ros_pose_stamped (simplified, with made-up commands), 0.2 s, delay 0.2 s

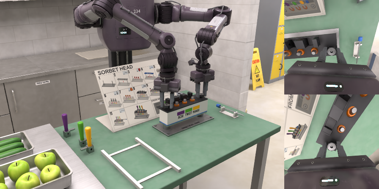R 477 52 124, 0 0 -100, 66 75 0, 32. L 422 263 125, 0 -1 -100, -7 100 -1, 30. Base. Camera 1497 -428 604, -88 31 -36, 34 94 -2
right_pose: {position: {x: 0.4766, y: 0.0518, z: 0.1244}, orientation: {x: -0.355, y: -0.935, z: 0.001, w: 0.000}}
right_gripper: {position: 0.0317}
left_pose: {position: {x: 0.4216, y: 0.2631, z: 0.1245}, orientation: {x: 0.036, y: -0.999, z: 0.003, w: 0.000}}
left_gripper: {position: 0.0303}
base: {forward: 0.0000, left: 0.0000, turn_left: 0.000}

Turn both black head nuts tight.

right_pose: {position: {x: 0.4760, y: 0.0520, z: 0.1246}, orientation: {x: -0.691, y: -0.723, z: 0.002, w: -0.002}}
right_gripper: {position: 0.0185}
left_pose: {position: {x: 0.4214, y: 0.2639, z: 0.1245}, orientation: {x: -0.353, y: -0.936, z: 0.001, w: 0.000}}
left_gripper: {position: 0.0177}
base: {forward: 0.0000, left: 0.0001, turn_left: 0.000}
